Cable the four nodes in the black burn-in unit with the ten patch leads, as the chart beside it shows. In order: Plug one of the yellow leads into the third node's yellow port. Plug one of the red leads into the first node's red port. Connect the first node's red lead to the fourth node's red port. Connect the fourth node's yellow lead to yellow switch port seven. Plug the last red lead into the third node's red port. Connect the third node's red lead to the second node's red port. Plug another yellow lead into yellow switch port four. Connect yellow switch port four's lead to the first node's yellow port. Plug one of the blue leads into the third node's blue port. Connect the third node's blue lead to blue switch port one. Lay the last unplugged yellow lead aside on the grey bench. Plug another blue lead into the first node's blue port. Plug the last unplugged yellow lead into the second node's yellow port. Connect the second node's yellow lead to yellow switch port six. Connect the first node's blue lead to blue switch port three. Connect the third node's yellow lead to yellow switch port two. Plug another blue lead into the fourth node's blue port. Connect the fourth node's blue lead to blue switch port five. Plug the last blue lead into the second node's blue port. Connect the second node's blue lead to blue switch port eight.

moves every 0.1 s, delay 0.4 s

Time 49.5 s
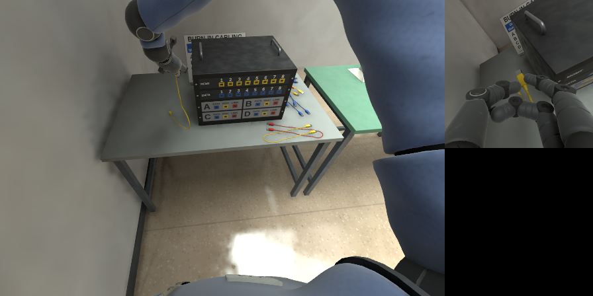C550 R447607448494564576588539475000t500493669i515519677m485475619e540488363 E493549

R535537484e536538515
R535536484e537538513
R536537484e535535510
R535536485e541541509
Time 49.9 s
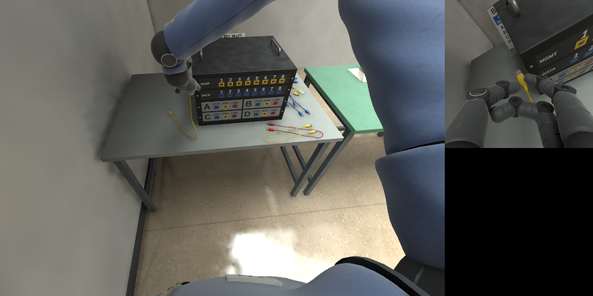C550 R461624440494564576588539474000t500493669i515519677m485475619e550497369 E493549

R535535486e542541507
R534536491e542544505
R530533496e543544502
R525530500e534535500
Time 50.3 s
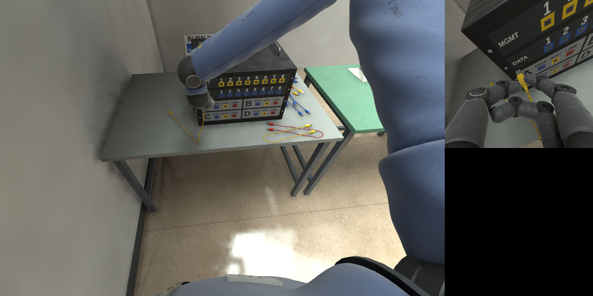C550 R476640434494564576588539474000t500493669i515519677m485475619e565511373 E493549

R521525501e527525498
R517522503e531532497
R517522504e532533496
R517521507
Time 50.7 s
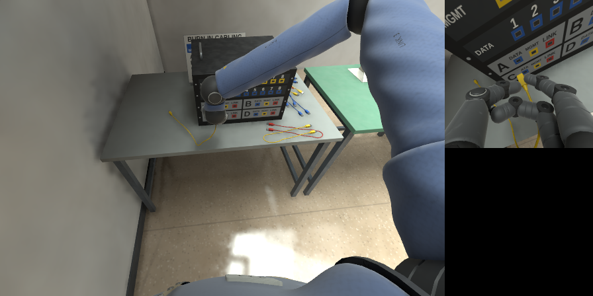C550 R489653431494565576589539474000t500493669i515519677m485475619e582529376 E493549

R514518508
R510515507e518517496
R507511508e521523495
R505508509e515518496
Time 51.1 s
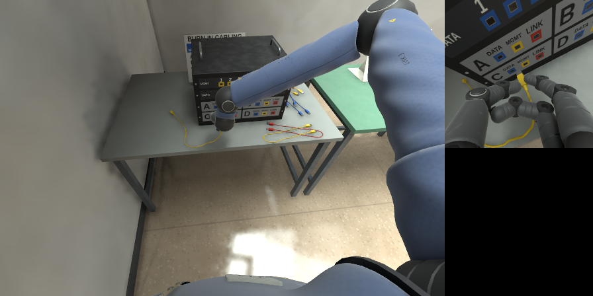C550 R497664432494565576589539474000t500493669i515519677m485475619e594541375 E493549

R502506509e506508499
R499502510
R498501510
R498503507500500500500
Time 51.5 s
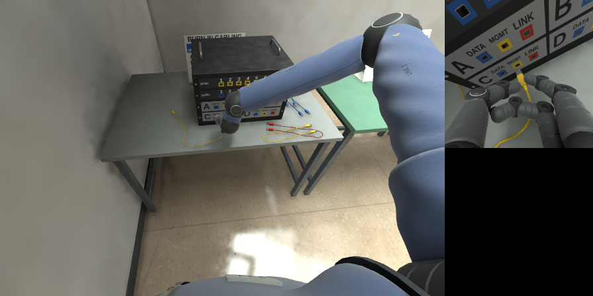C550 R503672437494565576588539474000t500493669i515519677m485475619e601548373 E493549

R499500506
hold
hold
hold
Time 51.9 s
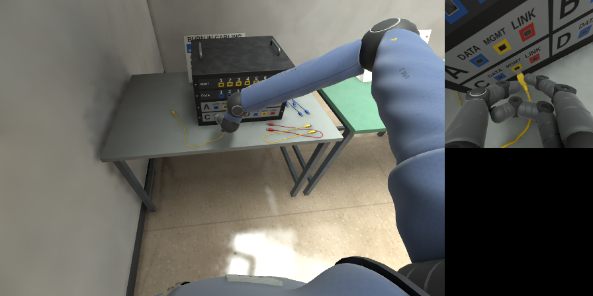C550 R503675442494565576588539474000t500493669i515519677m485475619e601551373 E493549

hold
R499501500498500502500
R498502502495499503500
R499503502493498504500
R499502502494498504500
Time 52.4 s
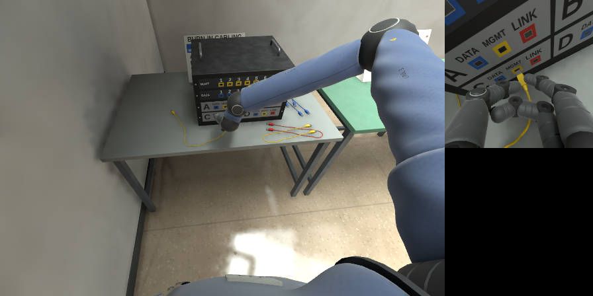C550 R503675443494564576588539474000t500493669i515519677m485475619e601551373 E493549

R499501500496499503500
hold
hold
hold
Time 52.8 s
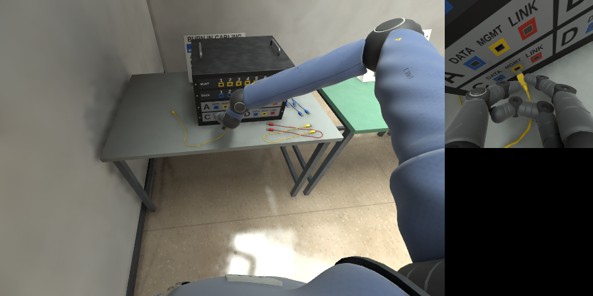C550 R502677444490569571587541473000t500493669i515519677m485475619e603550372 E493549

R499498499
hold
hold
R500497499
hold
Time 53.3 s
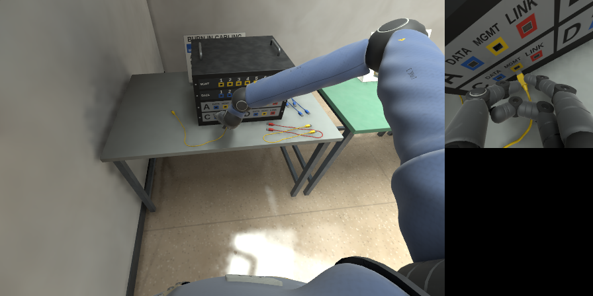C550 R502677444488571569586542472000t500493669i515519677m485475619e605550371 E493549

R499498499
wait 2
R499499500
R499499501
R499499502
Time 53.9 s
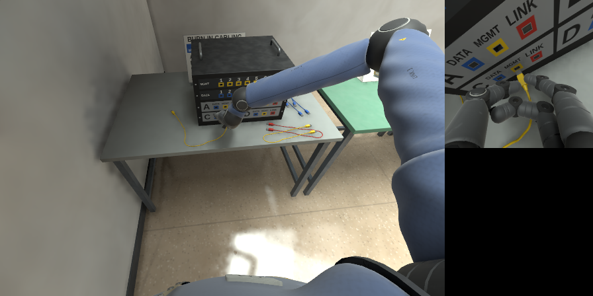C550 R502677444488571569586542472000t500493669i515519677m485475619e605550371 E493549

R498498503
R498498503
R499499503
R499499502500500501500
R499499502500500502500
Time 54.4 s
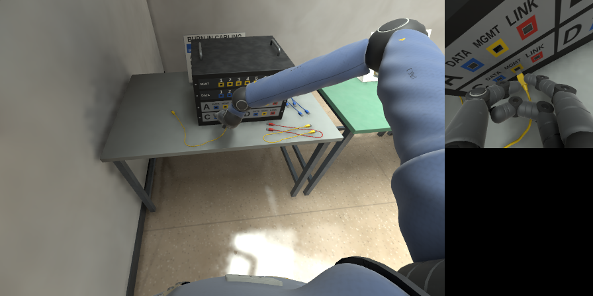C550 R502677445488571569586542472000t500493669i515519677m485475619e605550371 E493549

R500498502500500502500
R500499503500500502500
hold
R499499501501500498500
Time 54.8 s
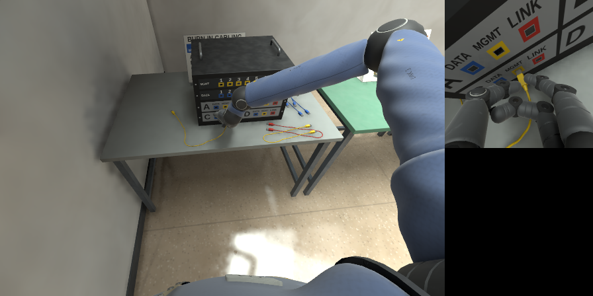C550 R502677446487571569586543472000t500494669i515519677m485475619e604551371 E493549

R499499501501500496500
R498499502501501495500
R499499502500501496500
R499499502500500498500
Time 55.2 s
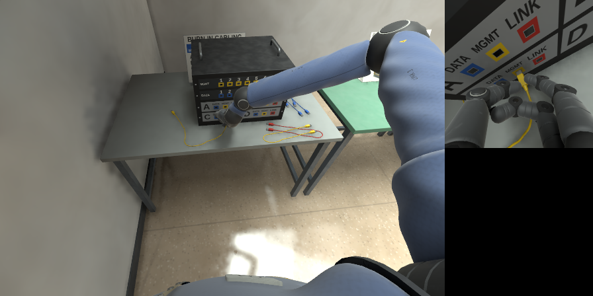C550 R501677447486571569585545472000t500494669i515519677m485475619e606551371 E493549

R500499502500500500500
R501498502500500502500
R500498502500500503500
R500499501
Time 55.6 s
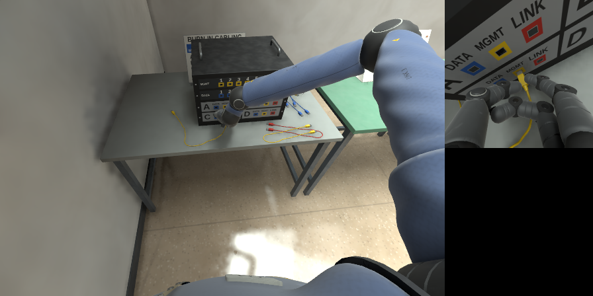C550 R501677447490571570587540472000t500494669i515520677m485475619e602551373 E493549

hold
hold
R499499503
R498499506
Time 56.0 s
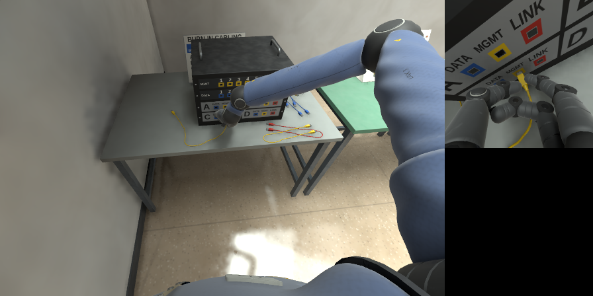C550 R501677448488571570586542472000t500494669i515520677m485475619e603551372 E493549

R498499508
R498499509
R498500510
R498500510
R498500510
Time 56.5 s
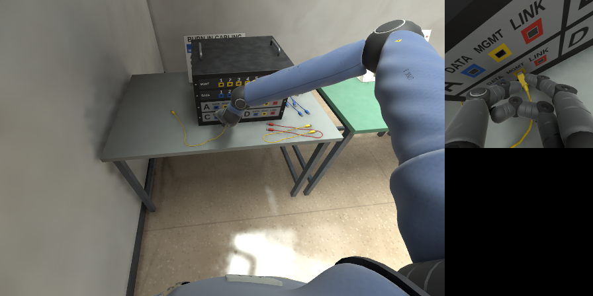C550 R501677448488571570586542472000t500495668i515520677m485475619e603551372 E493549

R499500510
R499500508i500476491
Ri500476492
R501500505
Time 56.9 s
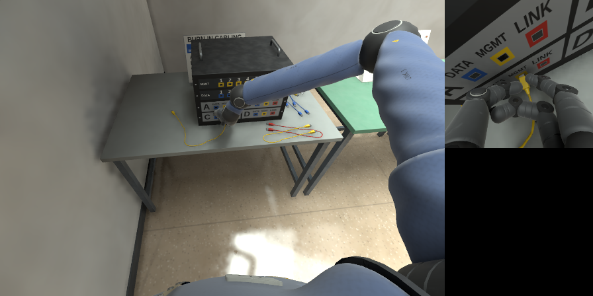C550 R500677451488571569586542472000t500496667i515521677m485475619e602552373 E493549

R502499502
R503499499
R503499497
hold
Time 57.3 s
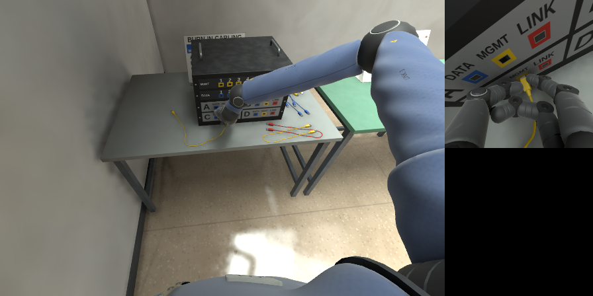C549 R500677452489571569586542471000t500497667i515523677m485475619e601552373 E493549

hold
R501499498
hold
Rt500495499i500504499
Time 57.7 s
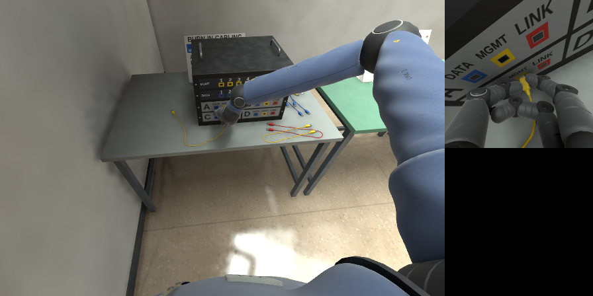C550 R501677450488571570586542472000t500496668i515521677m485475619e603552372 E493549

Rt500489500i500512500
Rt500489500
Rt500489500i500510501
R499499499t500496500i500500501
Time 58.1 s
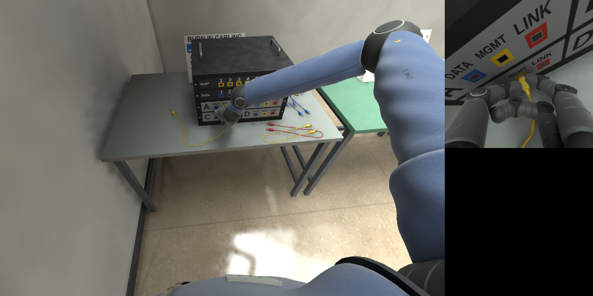C550 R501677450488571570586542472000t500495668i515521678m485475619e603551372 E493549

Rt500501500i500496500
Ri500495500
Rt500503501
Ri500498500
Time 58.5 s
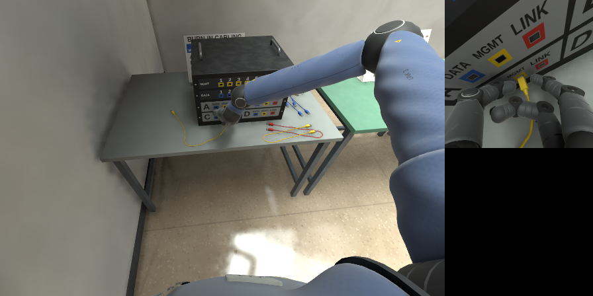C550 R501677450488571570586542472000t500482668i515532678m485475619e603552372 E493549

hold
hold
R499500494503505498500
R498501489506511496500
R496502487507513495500
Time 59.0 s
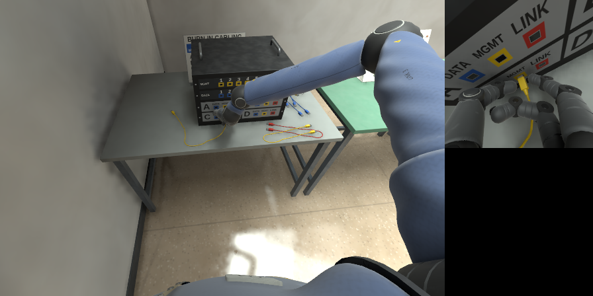C550 R501677450488571570586542472000t500485669i515527678m485475619e603552372 E493549

R496501488507512495500
R498500493505508496500
R499499497
hold
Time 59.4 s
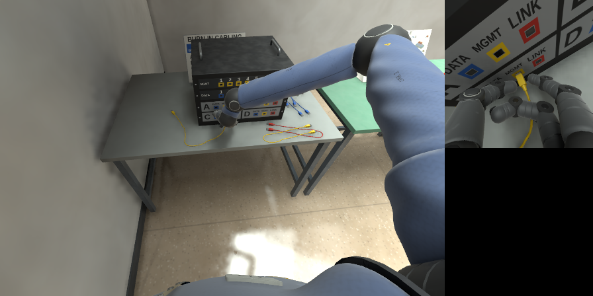C550 R501678448497567574585541466000t500485669i515527678m485475619e599554373 E493549

hold
hold
hold
R498498498
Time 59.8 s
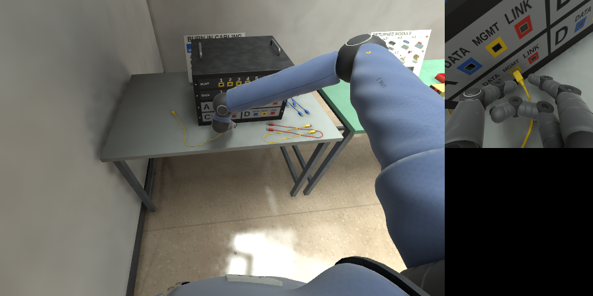C550 R502678446506563577583540461000t500485669i515527678m485475619e591560375 E493549

R498499498
hold
hold
R499498499
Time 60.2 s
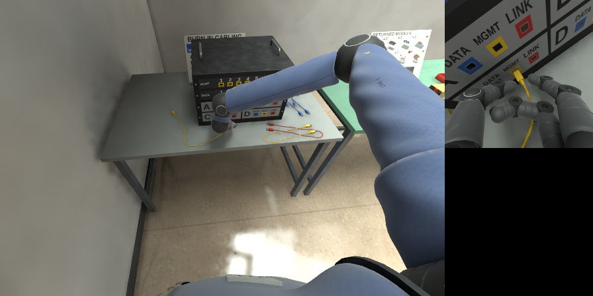C550 R501678446506563577583540460000t500485669i515527678m485475619e591560376 E493549

hold
Rt500516496i500485497
Ri500481493
Ri500482493
Rt500511495i500482492
Rt500516491i500482492
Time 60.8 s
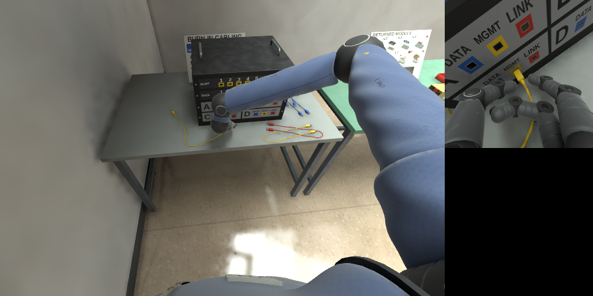C550 R501678445507563577583540460000t500486669i515526678m485475619e590561376 E493549

Rt500518490
Rt500520489
Rt500520488
Rt500520488
